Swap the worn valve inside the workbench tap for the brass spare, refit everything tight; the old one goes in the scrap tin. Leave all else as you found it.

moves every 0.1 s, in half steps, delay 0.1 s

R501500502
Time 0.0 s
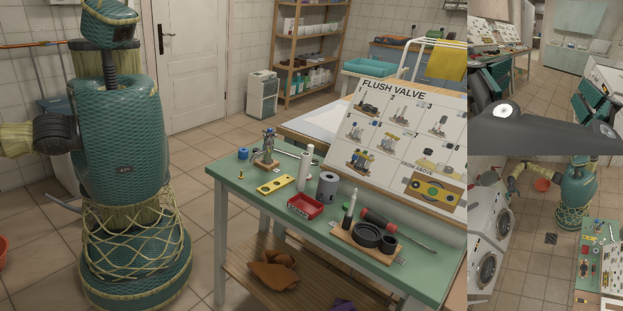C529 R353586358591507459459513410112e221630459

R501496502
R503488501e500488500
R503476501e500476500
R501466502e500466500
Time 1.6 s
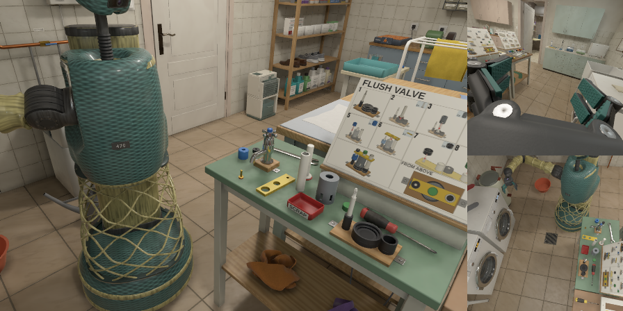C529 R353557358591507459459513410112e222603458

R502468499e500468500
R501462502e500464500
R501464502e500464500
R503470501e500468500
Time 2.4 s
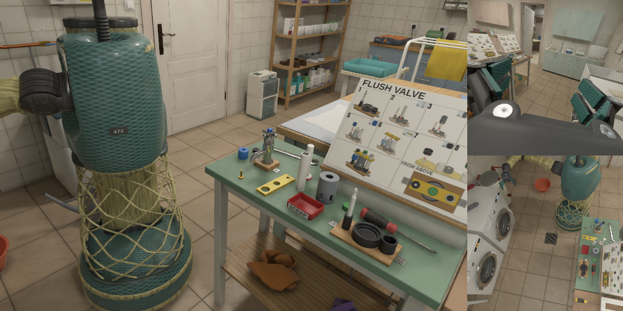C529 R353543358591507459459513410112e222589458

R503470501e500468500
R501468502e499468503
R501472502e499468503
R501484502e499478503
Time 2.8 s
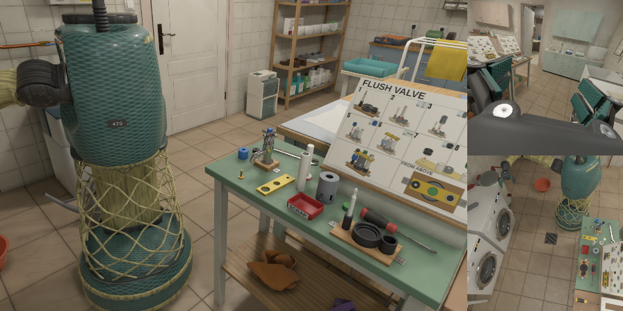C529 R353537358591507459459513410112e222582458

hold
hold
R502496499
hold
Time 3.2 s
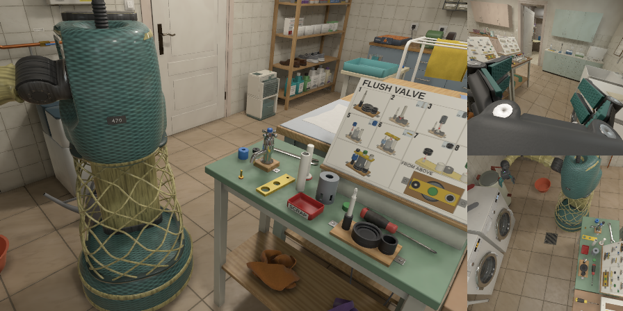C529 R353536358591507459459513410112e221580459

hold
B500500502
B500500508
B500500519
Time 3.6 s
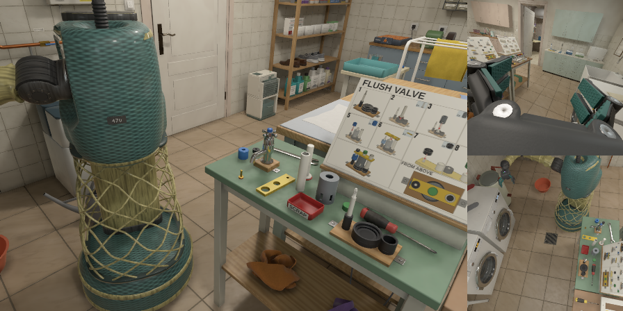C529 R353536358591507460459513410112e222579458

B500500531
R507500501 B500500541
B500500551
B500500559
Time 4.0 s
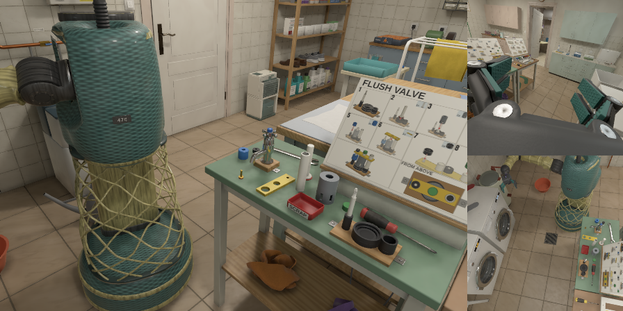C529 R373536355595507469468513406112e229579444

R504498500 B500500566
B500500572
B500500577
R504500503 B500500579
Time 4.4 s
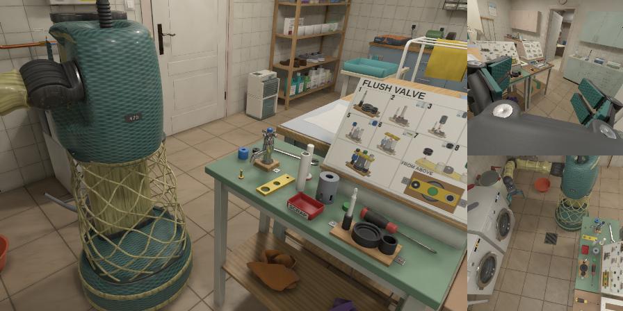C529 R412536356599507489488513402112e252579415

B500500579
B500500577
B500500575
B500500570
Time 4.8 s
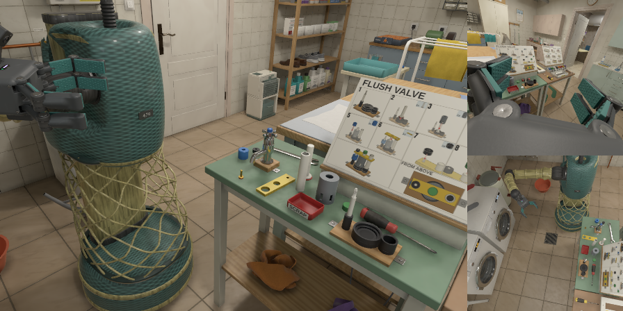C529 R455536367599507513512513402112e286579387

B500500564
B500500556
R498498501 B500500547
B500500537
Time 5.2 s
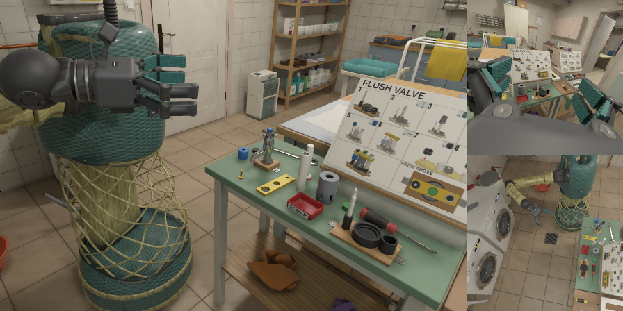C529 R484536381595507529528513405112e318579370

R496498500 B500500526
B500500514
R496498500
hold
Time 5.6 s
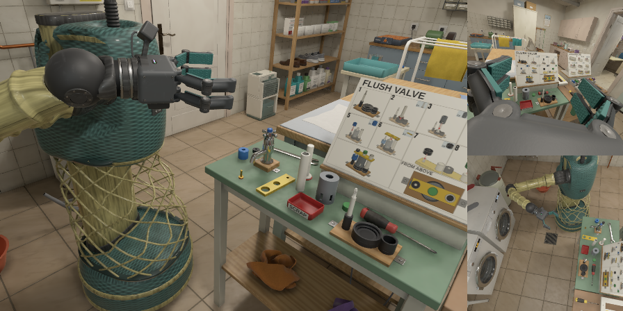C529 R497536390593507537536513408112e333579365

hold
hold
R504492512499500503500
R508488525497500506500
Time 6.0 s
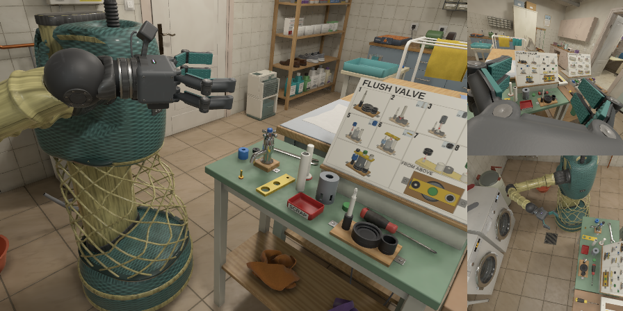C529 R496536389593507537536513408112e333580365

R520504551490500512500
R530524575487500518500
R536540596484502526500
R540550608480502531500
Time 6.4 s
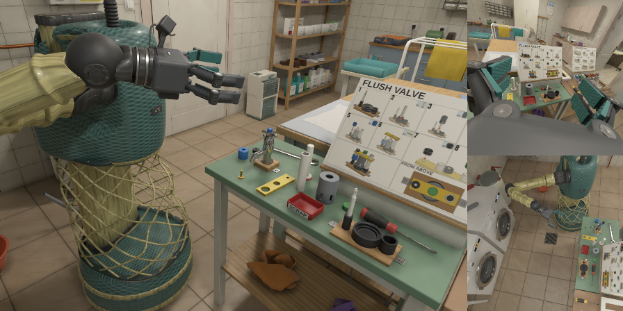C529 R501538401591519536534510407112e337573364

R542554611476500537500
R540556608474498541500
R539554606474498541500
R537552602474498541500e620390505
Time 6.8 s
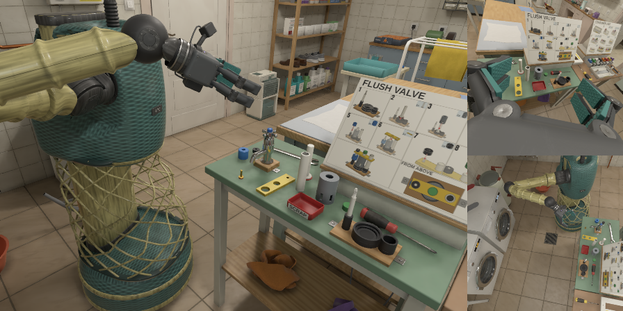C529 R510551425582549529532503405112e352551361

R535548597476498540500e636418506
R535550592477498539500e647438509
R534548591478498536500e647432523
R532548592480498535500e640420540
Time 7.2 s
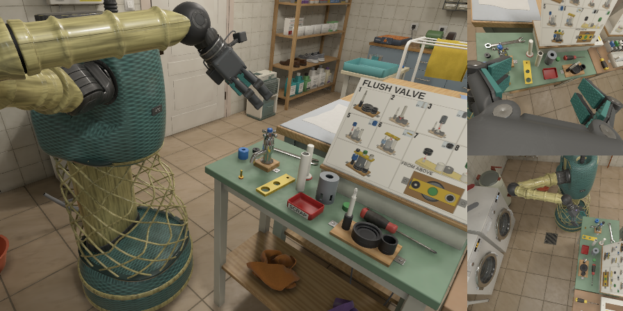C529 R517561445564575519534495406112e380532363

R532546592482498534500e636416553
R532548592483498532500
R531552585485496528500
R523550567489498522500
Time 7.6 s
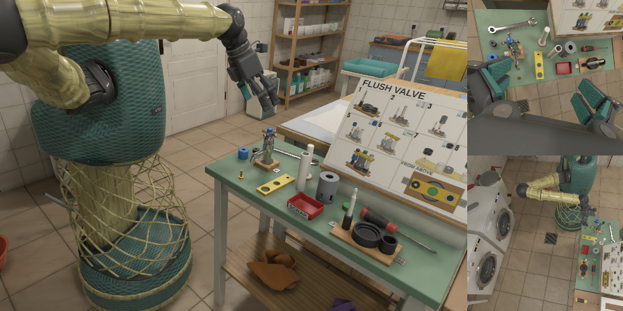C529 R524572465543590508537491408112e410515374

R515542546491498514500
R513526538496498509500
R513514538497500508500
R509506527
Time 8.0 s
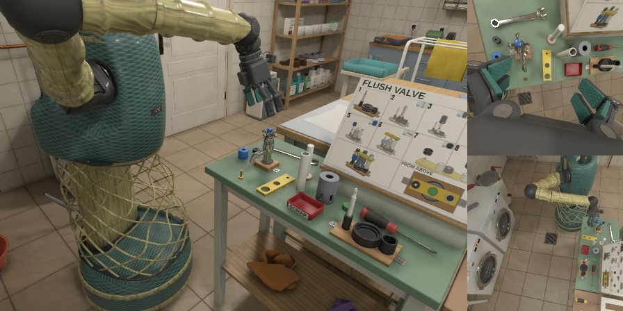C529 R527580474534594504539490408112e428508384

hold
hold
hold
R508518525497498508468
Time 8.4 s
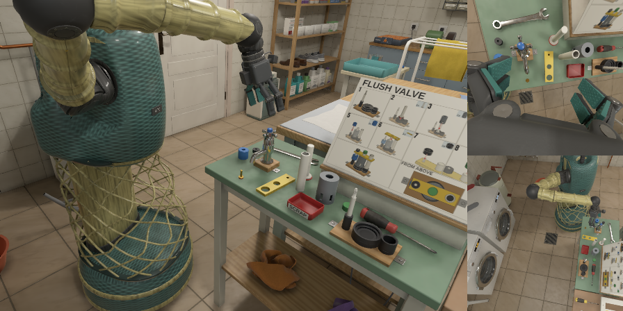C529 R528581477532595503539490408112e432507387

R517534545498498517500
R521536554498500522500
R520528551498500522500
R517528554498500526500e581508552
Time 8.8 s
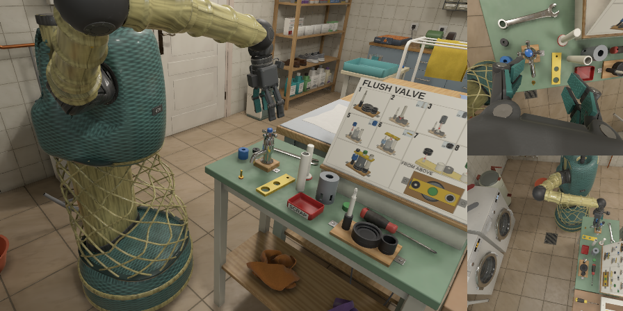C529 R532587486520598502540493409080e443506394

R520534560499500528500e586516557
R521542552499500523500e574518552
R512542536498500514500e553518538
R504524516499500507500e527514517
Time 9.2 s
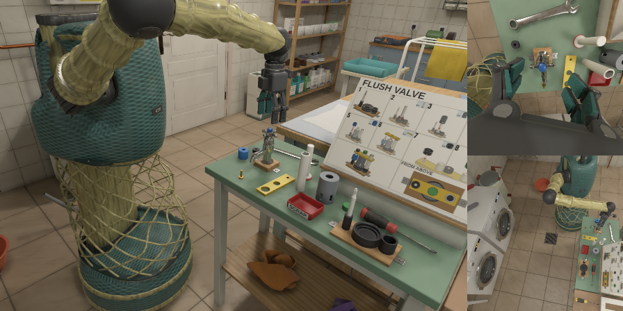C529 R536595498502600500541499409080e460508406

R500508504
hold
hold
R500520500500500500460
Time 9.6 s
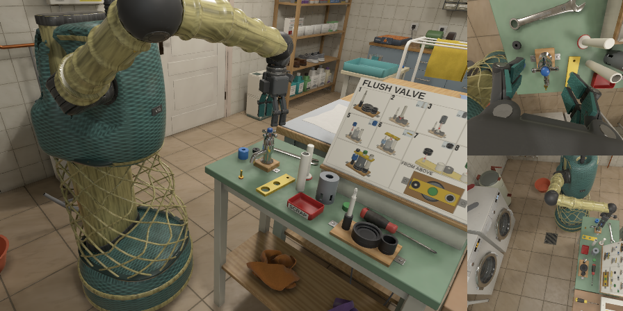C529 R536597499500600500541500409080e463510408

R500540500500500500460
R498542501500500500460
R498528501500500500470
R498512501
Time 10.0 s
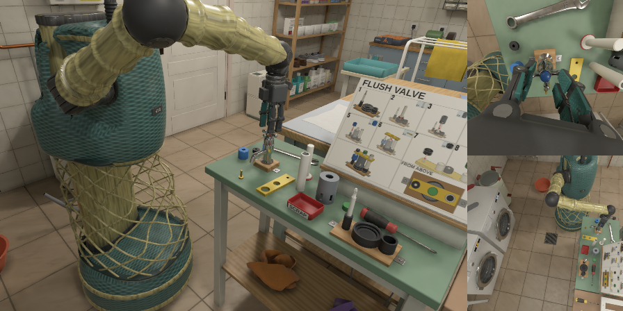C529 R536604499500600500541500409040e465513408

R500504500
hold
hold
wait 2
R500498500500500500461
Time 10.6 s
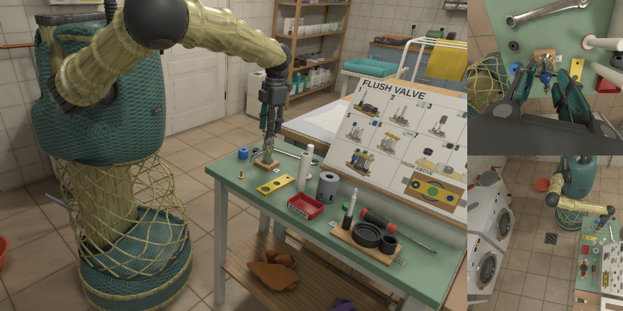C529 R536605499500600500541500409039e466513408

hold
hold
hold
hold
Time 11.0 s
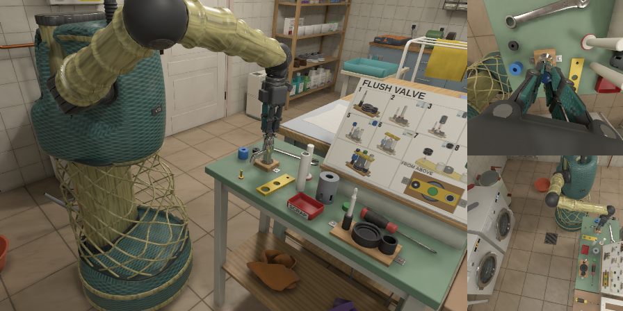C529 R536605499500600500541500409015e466513408

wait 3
R499494503
R499486503
R500480500
R497480499
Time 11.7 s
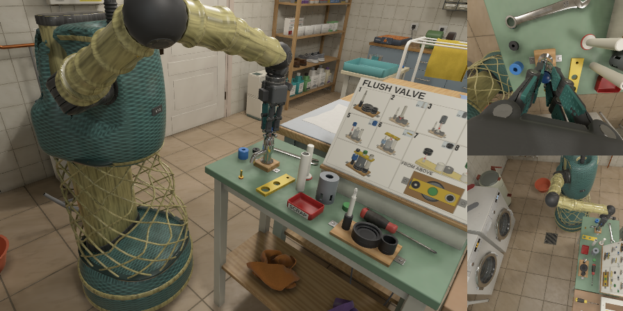C529 R536604499500600500541500409015e465513408

R485478501500492500500
R466478504500484500500
R439490505500472500500
R423506504500460500500
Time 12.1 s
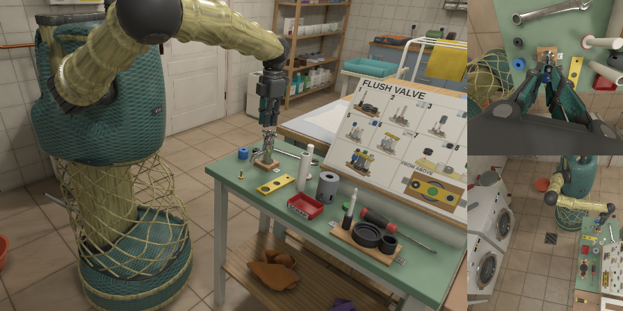C529 R532599499500600500546500411015e462511406

R426528505500452500500
R437552506501446502500
R454580503501436502500
R467600501501430502500
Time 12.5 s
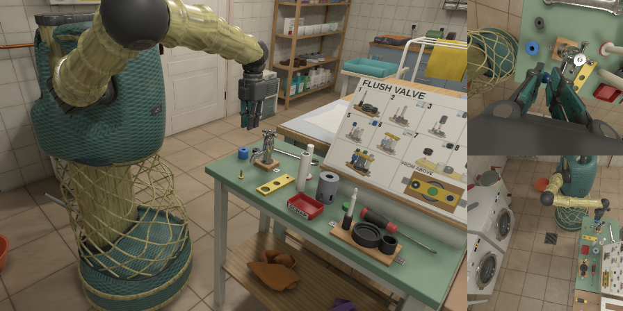C529 R517605500501600500574499433015e459514400

R478606500501432502500e532572483
R488604502500440500500e535574489
R492588502500456500500
R496572502500470500500
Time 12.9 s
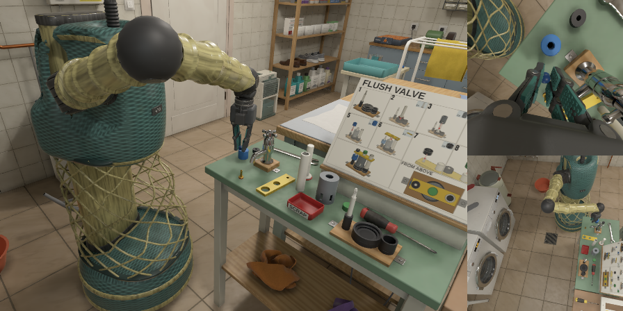C529 R512627500500600500597500476015e465529397

R500554500501484497500
R500540500
R500520500500500500500
hold
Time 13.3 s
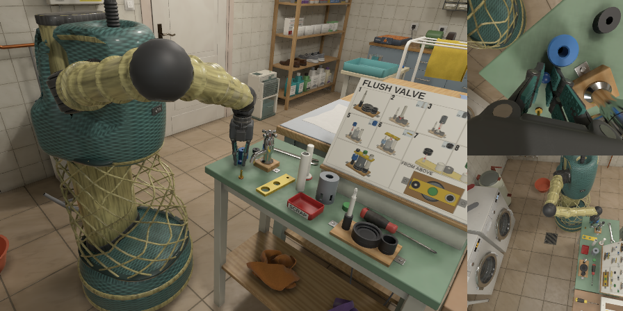C529 R512640500500600500600500490015e469536397

hold
R501502502500500500527
hold
hold
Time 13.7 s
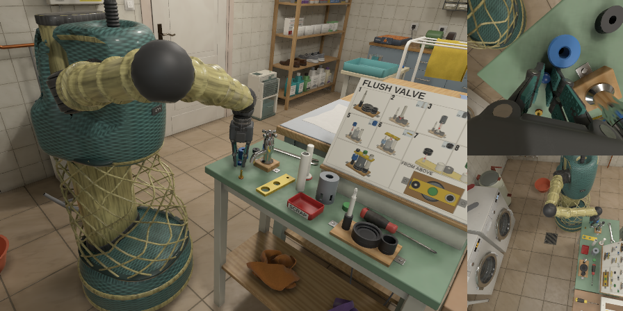C529 R512640500500600500600500490015e469537398

hold
hold
hold
R500492500
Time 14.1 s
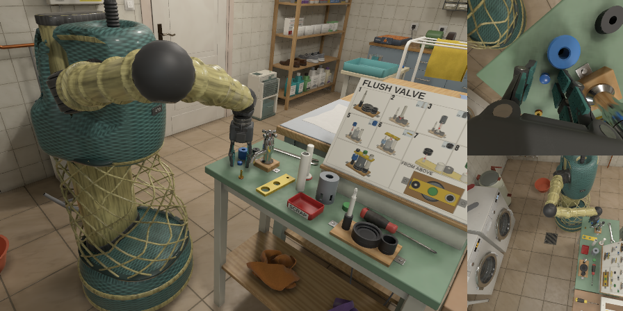C529 R512640500500600500600500490042e470537398

R500482500
R499456498499498498500
R502422495498494496500
R510398484496490497500e462452488
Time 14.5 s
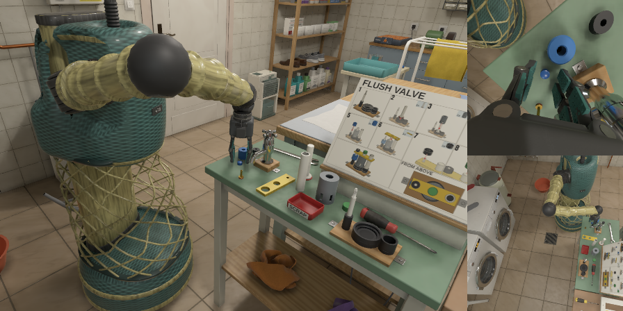C529 R512634500501600500600499491042e468534397

R517392468494486497500
R529404447494484497500
R538424426494482497500
R546452406493480495500
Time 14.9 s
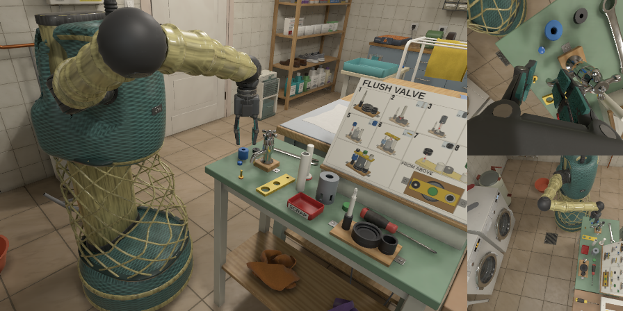C529 R516612491504600496600496502042e458524393

R555478393490478494500
R559496388488476495500
R563510388488474495500e469528467
R569518390488474495500e479532473
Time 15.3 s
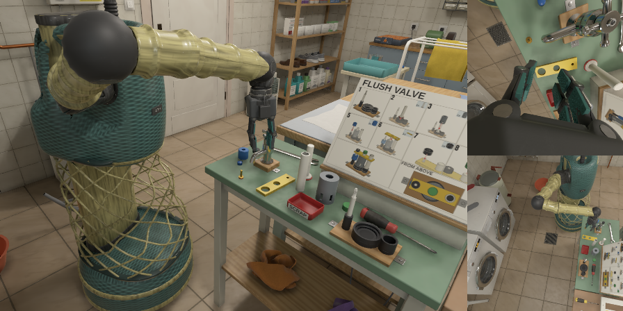C529 R528607468509599491598493520042e447524385

R576518395487476493500e491526482
R586518406486476494500e506522495
R594520417486474494500
R604520428486474494500
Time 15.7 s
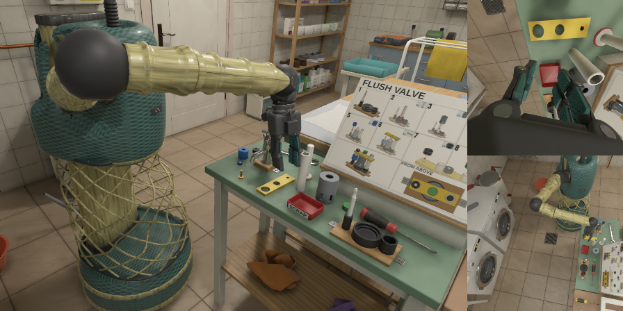C529 R546611447515598485592492539042e445531381

R611518436484476495500
R617518448484476495500
R623518459487476496500
R624520465487478496500e572530544
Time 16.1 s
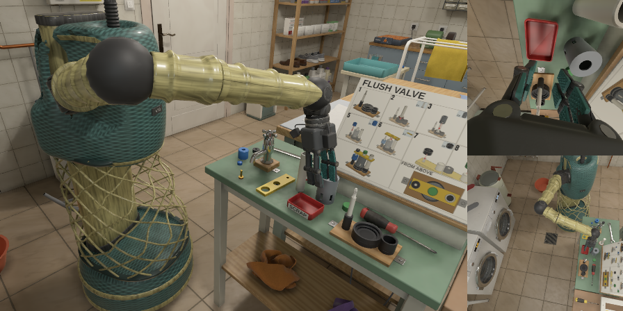C529 R570615433520596479583495555042e454534386

R625520467487480496500e575534549
R620524471488484495500e572536552
R611528476491486496500
R589532481491488496500
